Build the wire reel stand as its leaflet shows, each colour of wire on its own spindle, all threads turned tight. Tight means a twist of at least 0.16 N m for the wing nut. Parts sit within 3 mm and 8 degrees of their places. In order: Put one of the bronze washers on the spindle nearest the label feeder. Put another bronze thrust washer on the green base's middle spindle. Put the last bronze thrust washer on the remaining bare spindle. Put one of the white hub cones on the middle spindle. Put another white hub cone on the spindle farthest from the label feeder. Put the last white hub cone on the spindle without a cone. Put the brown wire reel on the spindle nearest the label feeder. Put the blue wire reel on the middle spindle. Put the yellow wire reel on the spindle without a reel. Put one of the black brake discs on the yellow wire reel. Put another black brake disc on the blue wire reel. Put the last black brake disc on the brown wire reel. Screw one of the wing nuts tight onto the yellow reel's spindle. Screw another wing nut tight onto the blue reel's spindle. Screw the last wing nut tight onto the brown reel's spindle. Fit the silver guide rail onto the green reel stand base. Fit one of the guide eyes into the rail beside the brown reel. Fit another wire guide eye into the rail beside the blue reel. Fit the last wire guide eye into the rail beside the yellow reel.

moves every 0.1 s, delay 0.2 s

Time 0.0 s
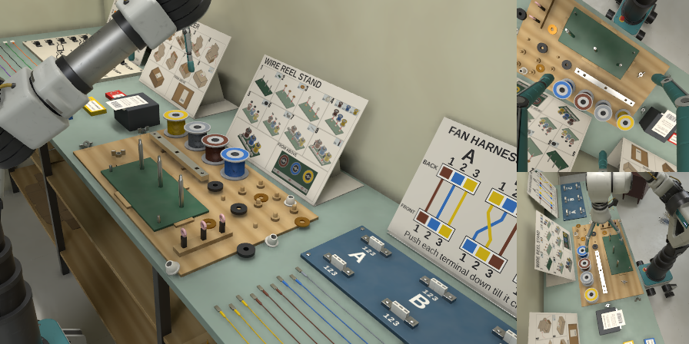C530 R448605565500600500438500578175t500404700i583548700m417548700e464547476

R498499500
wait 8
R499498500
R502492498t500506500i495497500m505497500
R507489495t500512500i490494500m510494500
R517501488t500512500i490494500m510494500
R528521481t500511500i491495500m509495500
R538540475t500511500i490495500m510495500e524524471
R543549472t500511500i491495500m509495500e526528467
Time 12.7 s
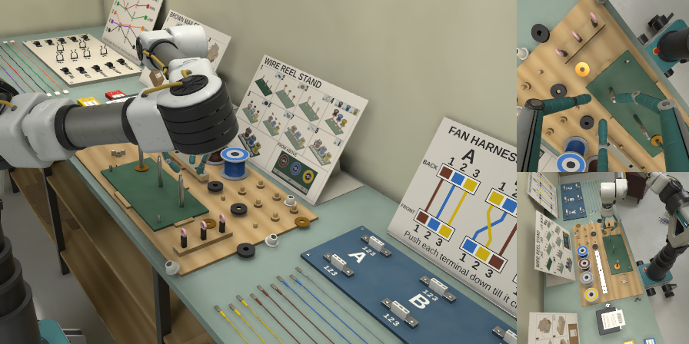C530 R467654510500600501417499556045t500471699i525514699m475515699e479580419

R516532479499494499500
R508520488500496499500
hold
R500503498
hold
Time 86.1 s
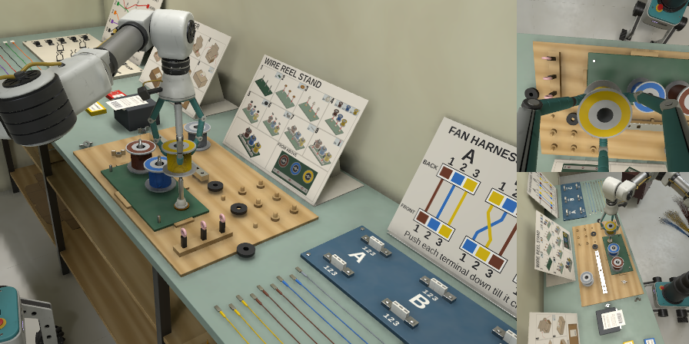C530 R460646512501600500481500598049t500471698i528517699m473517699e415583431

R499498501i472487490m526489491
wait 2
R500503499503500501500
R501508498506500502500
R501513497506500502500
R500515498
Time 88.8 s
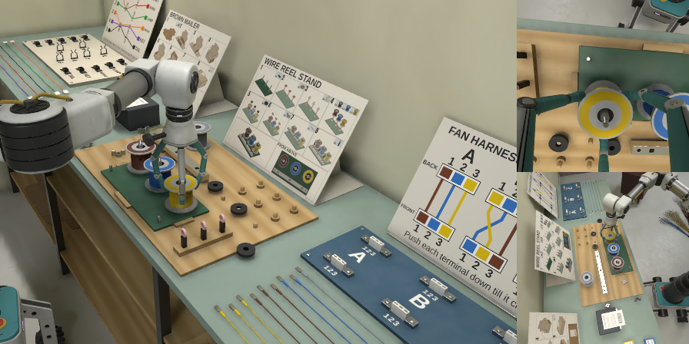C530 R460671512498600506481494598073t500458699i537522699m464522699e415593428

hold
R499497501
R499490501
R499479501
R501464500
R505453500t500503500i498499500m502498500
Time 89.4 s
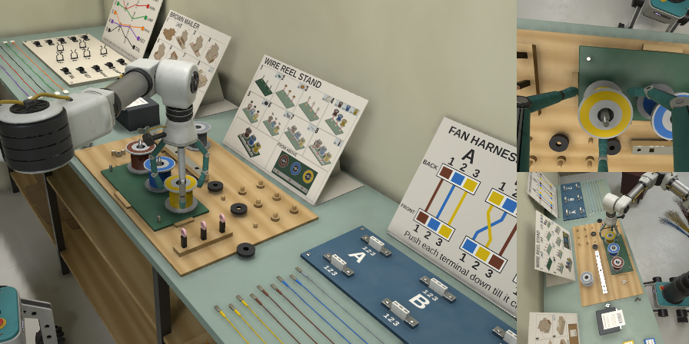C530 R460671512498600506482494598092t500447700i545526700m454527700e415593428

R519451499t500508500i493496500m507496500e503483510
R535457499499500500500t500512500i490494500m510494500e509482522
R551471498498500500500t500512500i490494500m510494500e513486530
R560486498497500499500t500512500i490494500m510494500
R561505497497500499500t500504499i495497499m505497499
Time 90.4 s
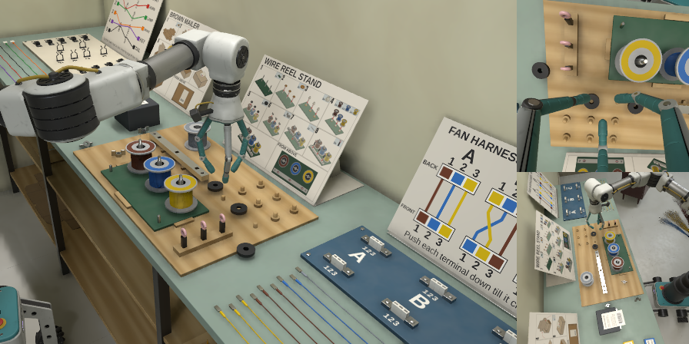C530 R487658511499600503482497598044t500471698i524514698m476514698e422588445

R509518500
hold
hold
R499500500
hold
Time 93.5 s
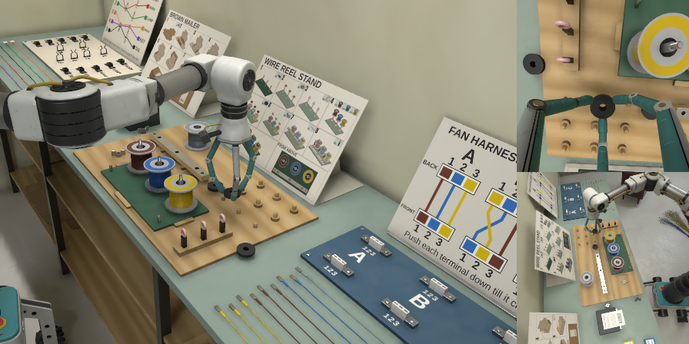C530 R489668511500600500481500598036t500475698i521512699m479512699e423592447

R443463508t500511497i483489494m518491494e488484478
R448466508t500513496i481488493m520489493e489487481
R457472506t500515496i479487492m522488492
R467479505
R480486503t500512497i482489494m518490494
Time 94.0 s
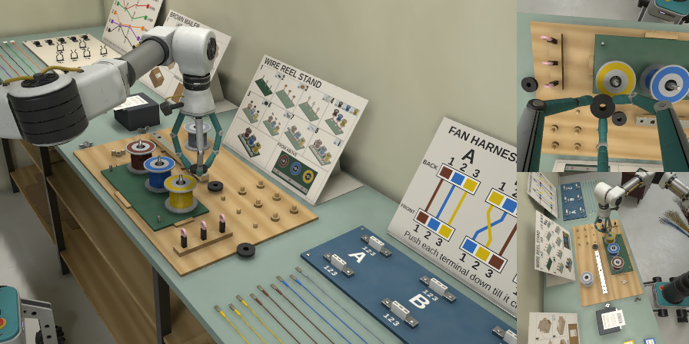C530 R469653514501600500481500598036t500476698i521512699m479512699e418586437

Rt500509498i485491495m515492495
hold
hold
hold
R495504498500500501500
R492510496
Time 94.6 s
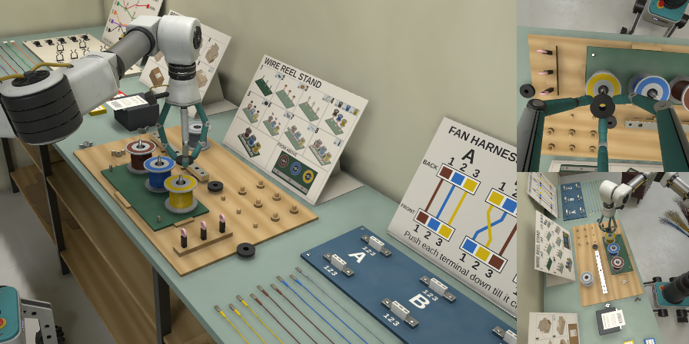C530 R462649514500600500482500598036t500475699i521512699m479512699e417584434

R491515494501500501500
R492516495
R495516497
R497516499
R498516500
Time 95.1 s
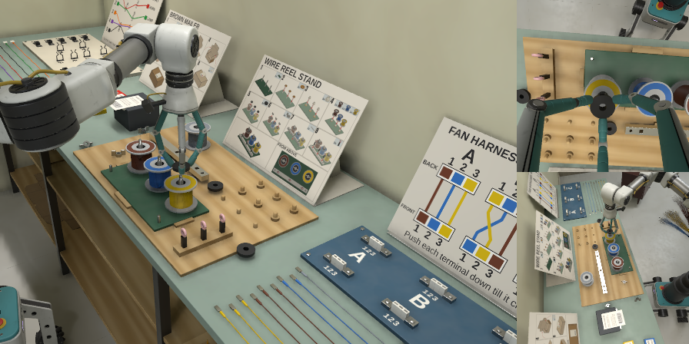C530 R460654513499600501482499598036t500475699i521512699m479512699e416586432

R498515500
R498515500
R499513500t500508498i489493497m511494497
R499510501t500503499i496498499m504498499
R499506501t500499500i501500500m499500500
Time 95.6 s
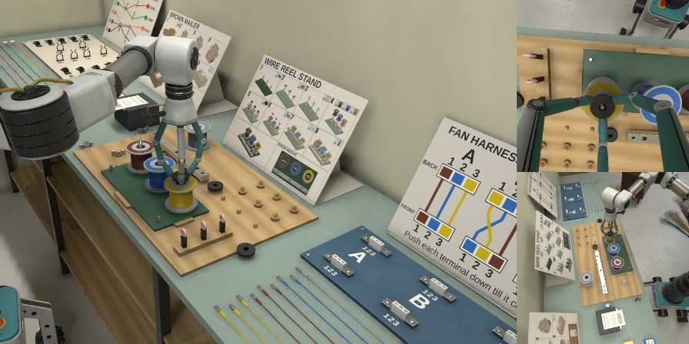C530 R460660512499600501481499598036t500475699i521512699m479512699e416589431

Rt500499500i501501500m499501500
Rt500498500i501501500m499501500
Rt500498500i502501500m498501500
Rt500495500i505503500m495503500
Ri506503500m494504500
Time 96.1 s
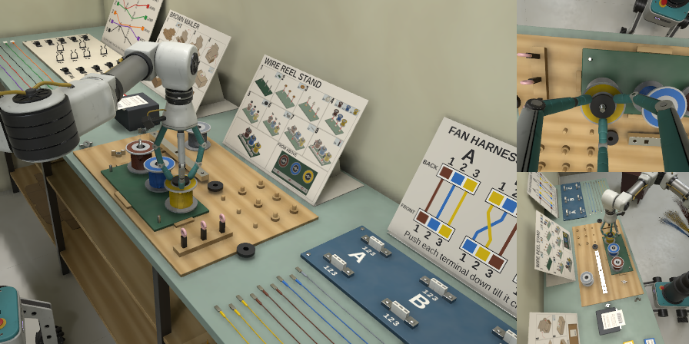C530 R460663512499600501481499598041t500473699i523513699m478513699e416590431

Rt500497501i505503500m494503501
R499497500i503502500m495502501
R499489501e499494500
R501481503i499500500
R510478514m501500500
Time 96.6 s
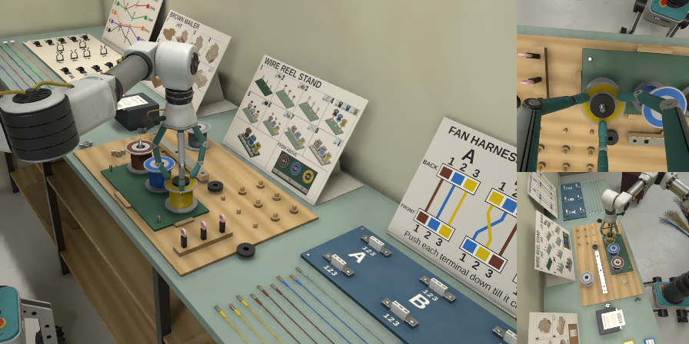C530 R460662512499600501481499598054t500468700i529517699m471517700e416590431

R521482528m502499500
R533494541
R539508549499500499500e523501558
R539522548e521508558
R534531543e518513554
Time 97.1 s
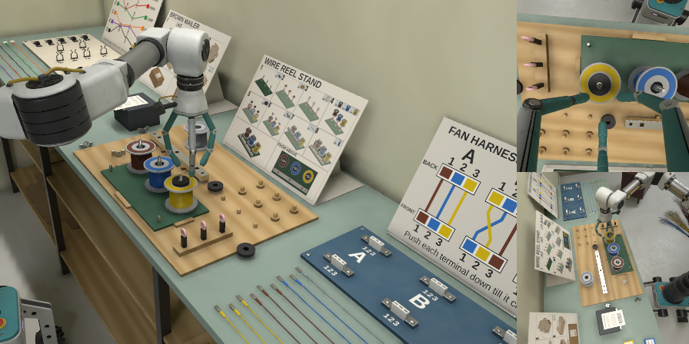C530 R467657521499600501481499598053t500468700i529517699m471516700e419587439

R526532533e513514542
R517527523e509514530
R509518513
hold
R501503502
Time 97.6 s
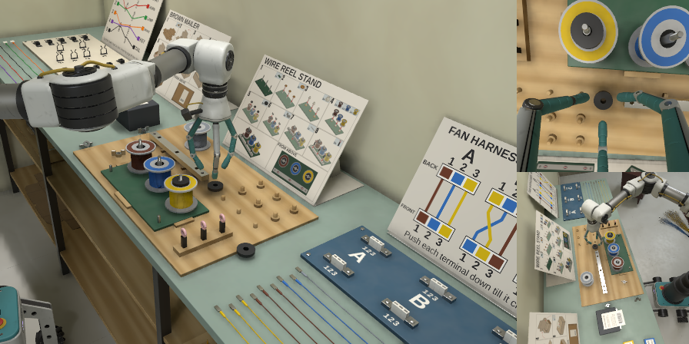C530 R478668535499600500481500598053t500468700i528517699m471516700e425590458

hold
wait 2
R498505500
R498512500
R499520500500500499500
R499524501
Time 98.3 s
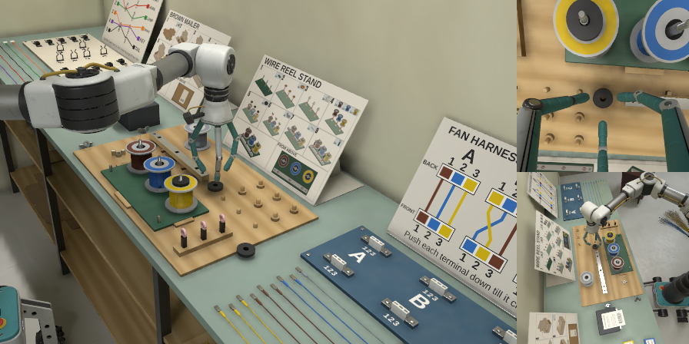C530 R479670536500600500481500598053t500468700i528517699m471516700e426592460

R499522501
R499517501t500503500i498499500m504498500
R498511501t500505500i496497500m505497500
R498506500t500505500m505497500
Rt500505500i496498500m505497500
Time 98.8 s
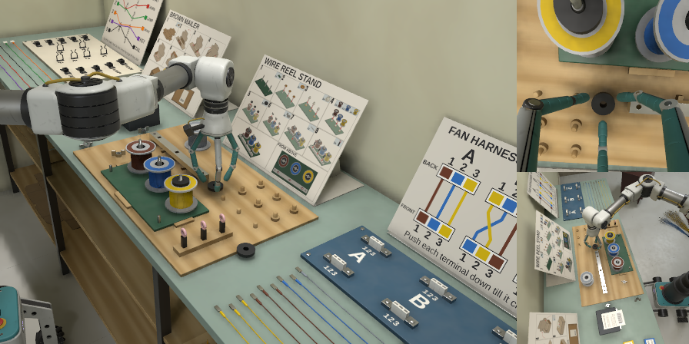C530 R479678536500600500481500598051t500469700i528516699m472516700e426596460

R499500500t500505500i496498500m505497500
Rt500501500i496498500m502499499
Rt500502500i499499500m503499499
Rt500508498i491495498m511494497
Rt500514496i485492495m517490495
Ri485491495
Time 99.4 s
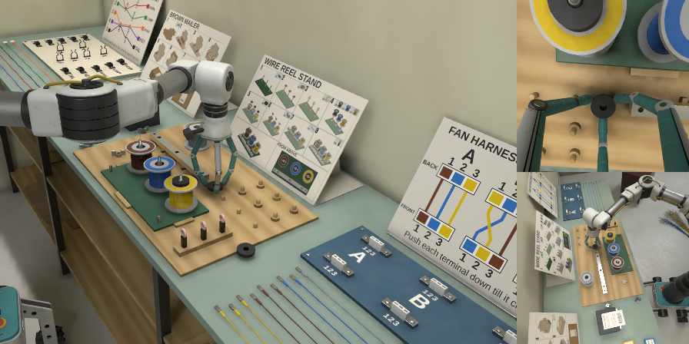C530 R479680536501600500481500598039t500474700i523513700m478513700e426597460

Ri484491495
R498497501t500511497
R498490501
R496480501
R489467501e498484496
R479458501
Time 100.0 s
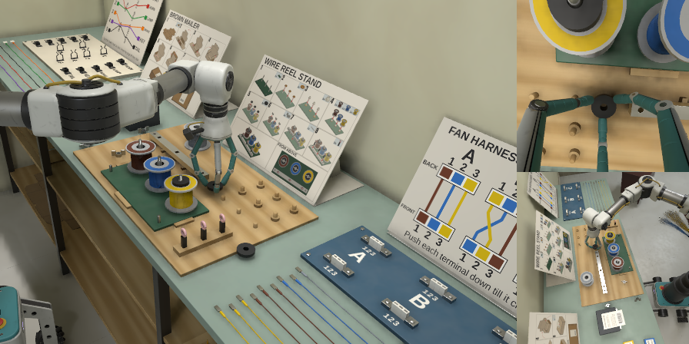C530 R479680536500600500481500598037t500477699i522513699m478512700e426597460

R465455502
R453456502
R445458502
R442461502m517492495e492480482
R444463502i483491494m518492494
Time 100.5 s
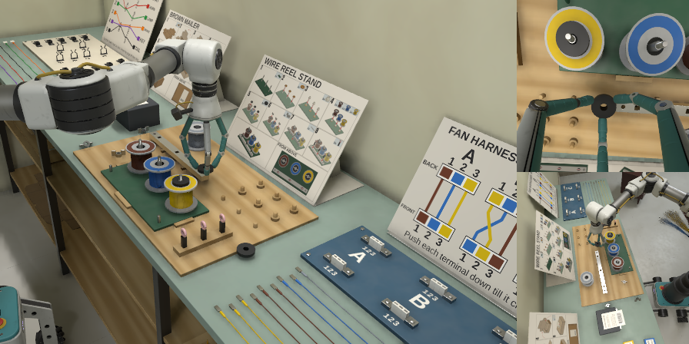C530 R471666536501600501481500598037t500477699i522513699m478512700e425589455

R447467503t500513496i481490493m520490493
R457473502t500515496i479488493m522489493
R467480501i478488492m523488492
R480487501t500510498i484491495m517492495
hold
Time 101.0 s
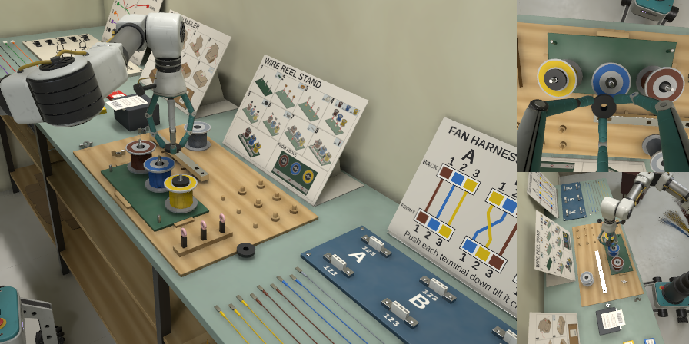C530 R451652536501600501481500598036t500477699i522513699m479512700e422582448

hold
Ri484492495
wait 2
R496504497
R493509494500500501500
R492514493
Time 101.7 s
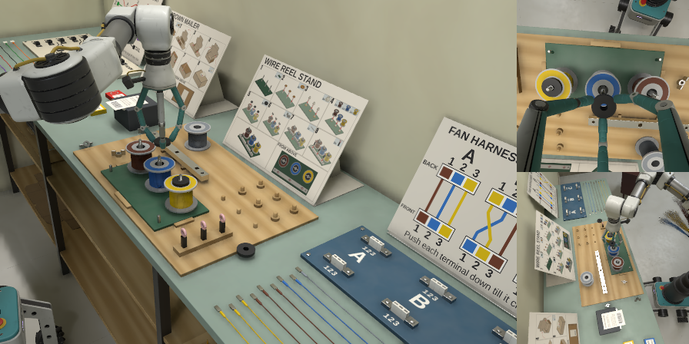C530 R446649536501600500481500598037t500477699i523513699m479512700e421581447

R493516495
R495516497
R497516499
R498515500e500506496
R499515500e500505497
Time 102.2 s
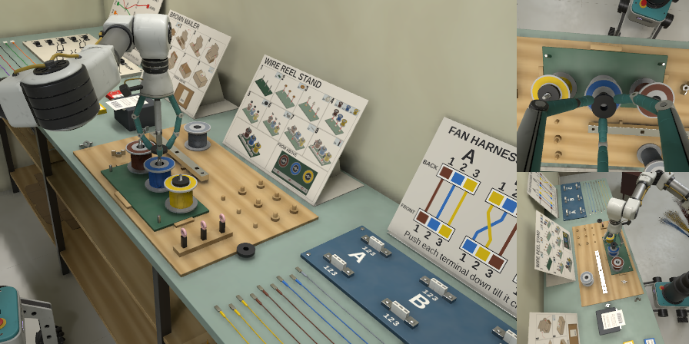C530 R444654534500600500481500598037t500477699i523513699m479512700e421584445

R499515500
R498514500t500508498i487494497m513494497
R498511501t500503499i496498499m504498499
R499506501t500499500i501500500m499500500
Ri501500500m499500500
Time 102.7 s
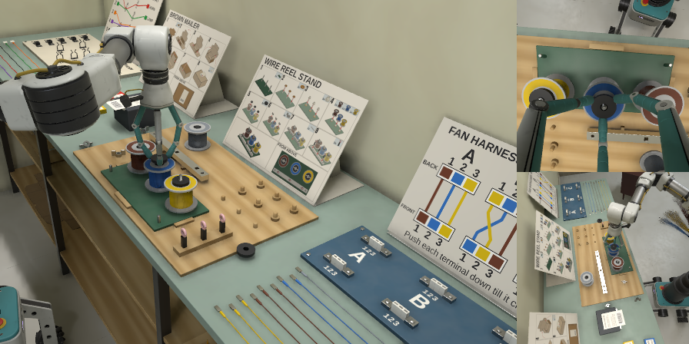C530 R444661534500600500481500598037t500477699i523513699m479512700e421586445

Rt500498500i501501500m499501500
Rt500498500i502501500m498501500
Rt500494500i505503500m494503500
Rt500494500m493504500
hold
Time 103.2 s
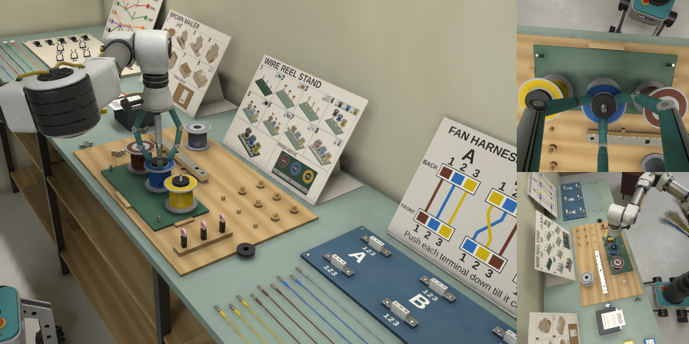C530 R444662534500600500481499598042t500474699i525515700m477513700e421586445

R498498500m496503500
R498490500
R500480498
R510473489i499500500m501499500
R521471476i499499500m502498500
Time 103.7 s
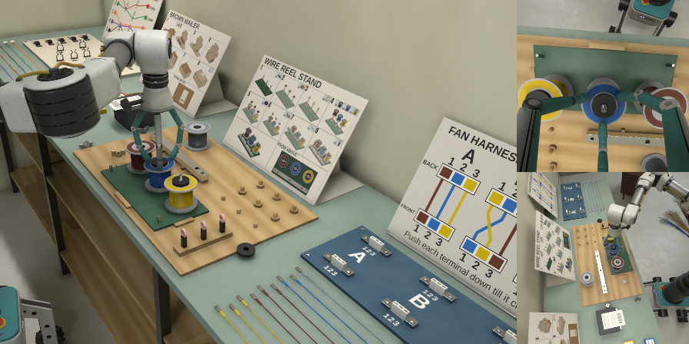C530 R444662534500600500481500598055t500468699i529517700m470518700e421586445

R533479462500500501500
R541486453m502499500e489502473
R546493448501500502500e490503476
R548495446
R549496445
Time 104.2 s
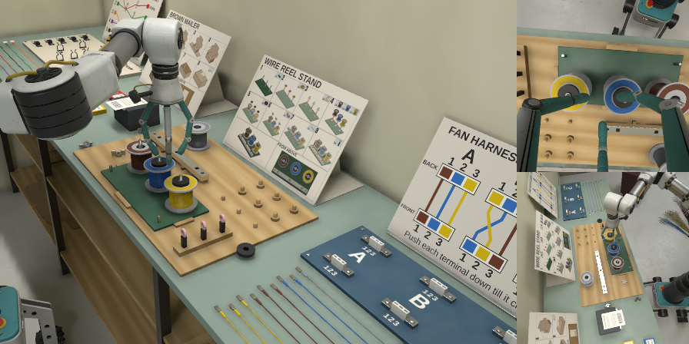C530 R452654525499600501481499598053t500468699i529516700m471516700e419585439

R549497444500500501500
R548497444500500501500
R548499444500500501500e498506494
R548503445500500501500e501504500
R548509445500500501500
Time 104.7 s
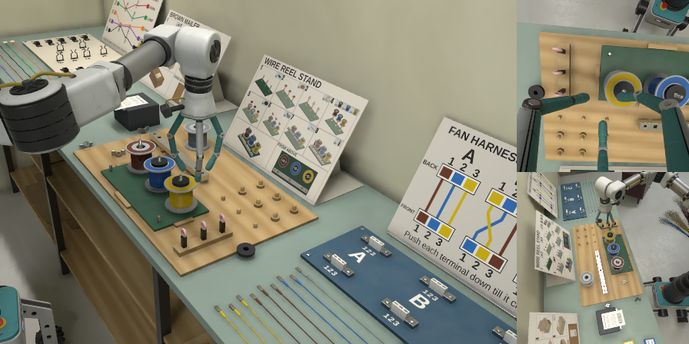C530 R472653504496600502481497598052t500468699i529516700m472516700e416587432

R546518448500500501500
R543528451500500501500
R538537457
R531541464
R523537473500500500500
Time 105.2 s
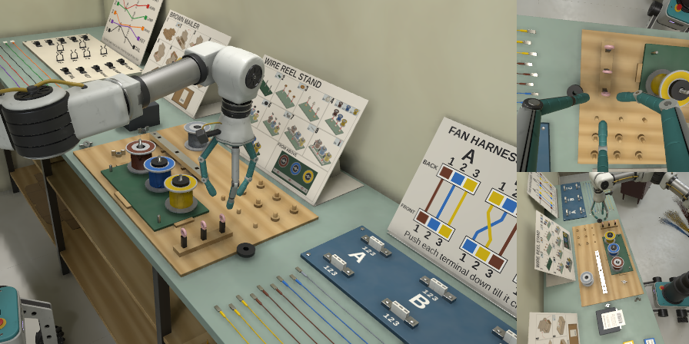C530 R491657484494600503481496598052t500468699i529516700m472516700e417590433

R515529481
R508518490
hold
hold
hold
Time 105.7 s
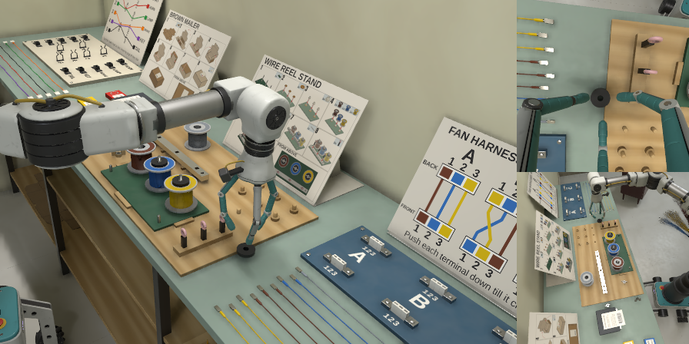C530 R501671473492600503481495598052t500468699i529516700m472516700e420596436

hold
R498506500e502501504
R497513500499500500500
R497520501
R497524502
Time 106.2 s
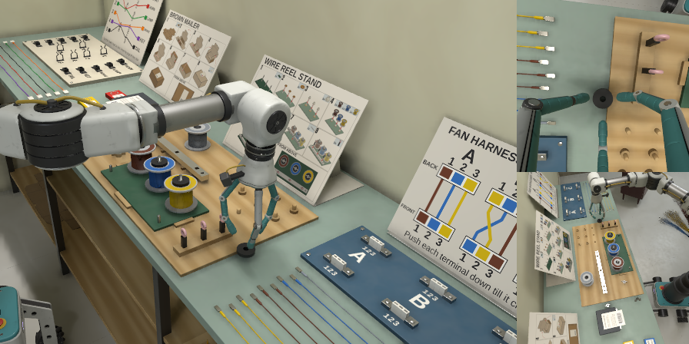C530 R501673473493600503481496598052t500468699i529516700m472516700e420597437

R497522501
R497518501t500502500i497499500m503498500
R497511501t500505500i495498500m505497500
Ri495497500
Rt500505500i496497500m505497500
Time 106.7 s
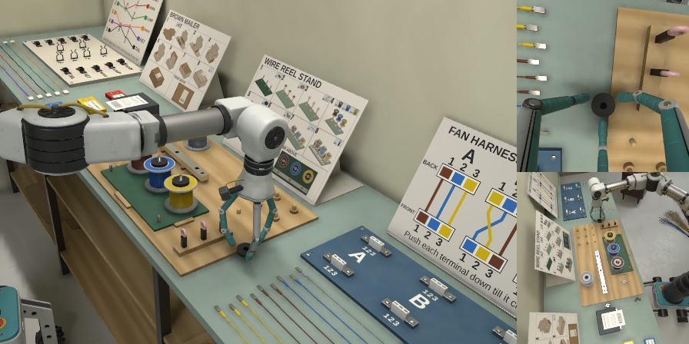C530 R501681473493600502481496598049t500469699i527516700m474515700e420599437

Rt500505500i496497500m505497500
Ri495497500m505497500
Rt500499500m500500499
Ri495497500m500500499
Ri494497499
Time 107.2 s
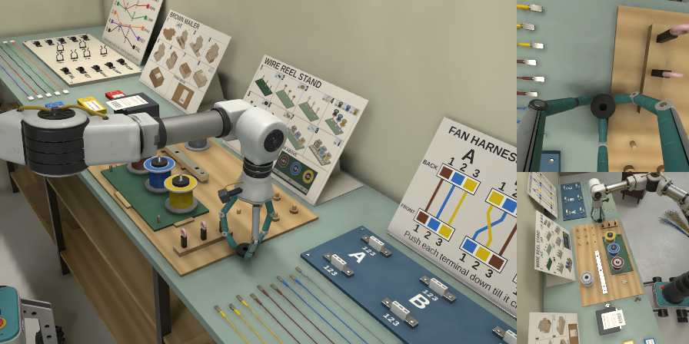C530 R501682473493600503481496598039t500474700i523514700m478513700e420600437

R499500500i494497499
hold
R499498500t500503499m504498499
R499490500t500509498i487493496m512494497
R498477501t500515496i479488493m519489494
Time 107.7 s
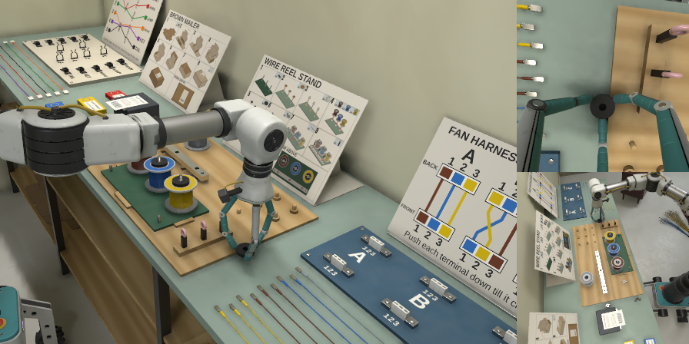C530 R500682473492600503481496598040t500473700i523513700m477513700e420600437

R495459505t500517495i478487492m521488493
R489444511e498477499
R481440523
R472443534t500515496m521488492
R462455545499500499500
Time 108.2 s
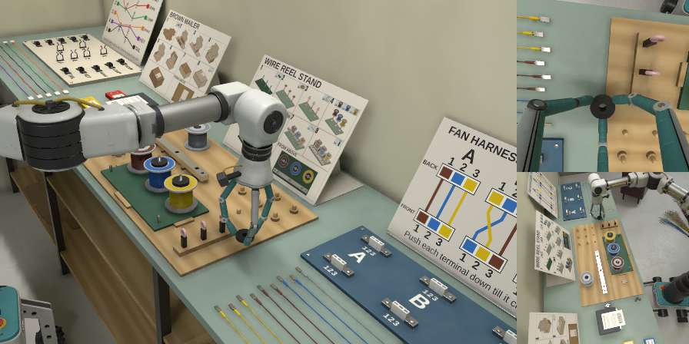C530 R499671475493600503481496598036t500476699i521512700m479512699e419597436

R456468552
R453479558e497489498
R451486560499500499500
R450490562
R449492562500500499500
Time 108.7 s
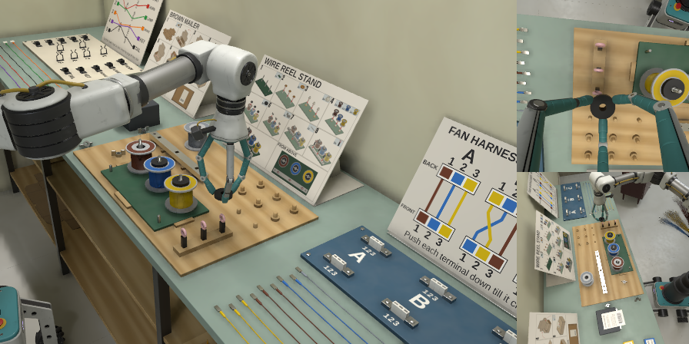C530 R485656492495600502481497598035t500476699i521512700m479512699e417589433

R449493562
R449493562500500499500e506493516
R449494562500500499500i478488492m520487493e508489523
R449493562
R449493562500500499500
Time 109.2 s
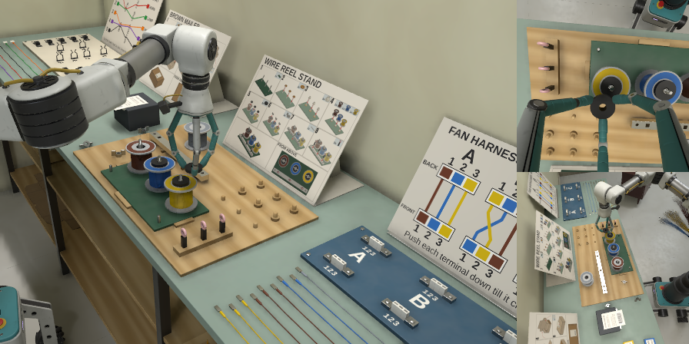C530 R466654516497600501481499598035t500476699i521512700m479512699e418586437

R450493562500500499500
R450493562e510490538
R450493561500500499500e509489541
R451493559500500499500e508489542
R454494556500500499500e506489543
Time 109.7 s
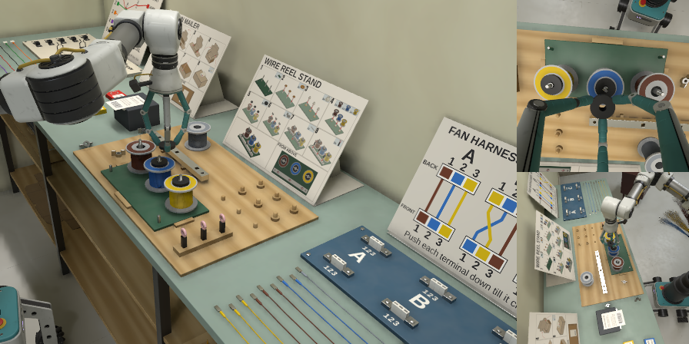C530 R447652539498600500481500598035t500476699i520512700m479512699e422582449

R462495546500500499500
R471495535
R481497521
hold
hold
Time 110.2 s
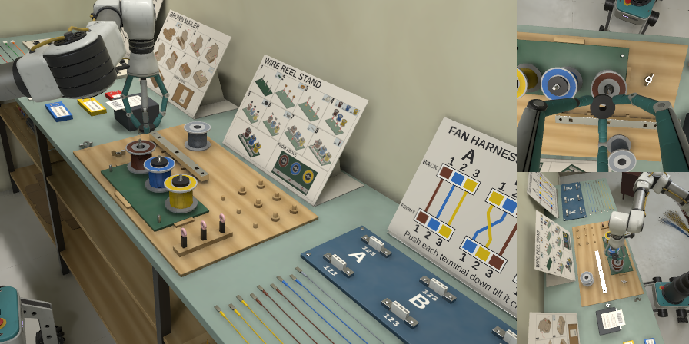C530 R431650557500600500481500598035t500476699i520512700m479512699e424577465

hold
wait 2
R495504497500500502500
R492508495500500504500
R491513493500500505500
R492515494500500505500
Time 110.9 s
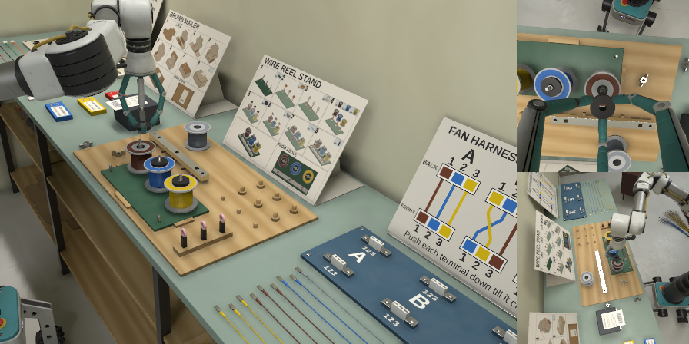C530 R429650558499600500481500598035t500476699i520512700m479512699e424577467

R495515497
R497515498
R498515500
R499515500
R499515500
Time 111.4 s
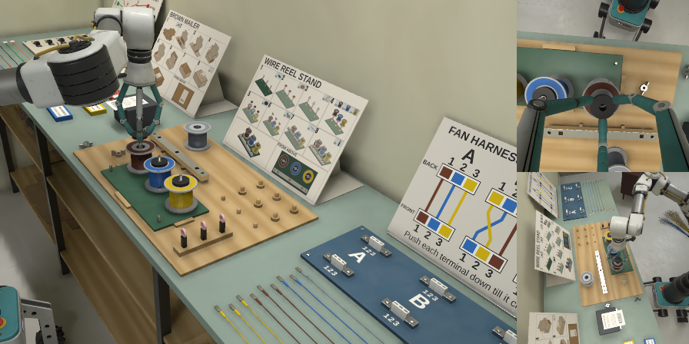C530 R427656556494600500481499598035t500476699i520512700m479512699e425581465

R499514500t500511497i483491494m516491494
R499510501t500504499i494497498m505497498
R498506501t500499500i501500500m499500500
Rt500499500i501500500m499500500
Rt500498500i501501500m499501500
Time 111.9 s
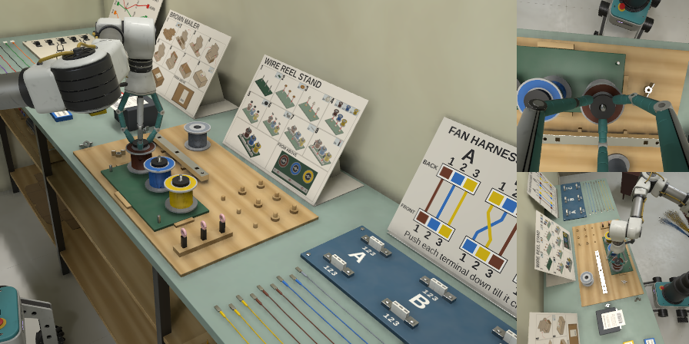C530 R427662556494600500481499598037t500475699i521513700m478513699e425584465

Rt500498500i502501500m498501500
Rt500495500i506503500m495503500
Rt500495501m494503501
Rm495503501
Rm496503501
